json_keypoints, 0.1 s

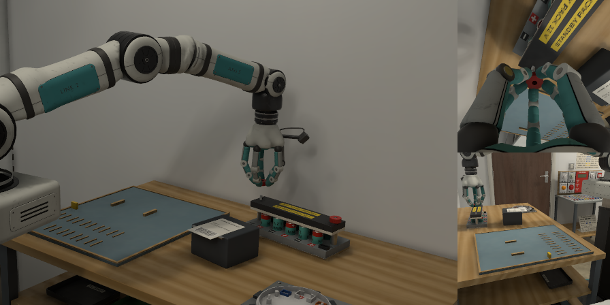R 738 -285 136, 0 0 -100, -80 60 0, 23, tips 0 -18 147, 19 -7 147, 12 17 147, -12 15 147, -18 -6 146. Base. Camera -803 -938 644, 87 43 -26, 45 -89 4
{"arm": {"points": [738.5, -285.0, 256.0, 755.3, -297.9, 135.9, 720.8, -272.0, 136.0], "thumb": [0.0, -18.3, 147.0], "index": [18.7, -6.6, 146.6], "middle": [12.5, 17.0, 147.2], "ring": [-11.8, 15.4, 146.8], "little": [-17.7, -5.9, 146.1]}, "base": [0.0, 0.0, 0.000]}

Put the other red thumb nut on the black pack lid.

{"arm": {"points": [739.4, -284.8, 253.8, 750.1, -293.2, 133.8, 727.8, -276.4, 133.9], "thumb": [0.0, -11.0, 143.7], "index": [10.0, -2.2, 142.0], "middle": [7.0, 8.3, 142.5], "ring": [-6.0, 7.0, 141.8], "little": [-11.4, -3.5, 143.0]}, "base": [0.0, -0.2, 0.000]}
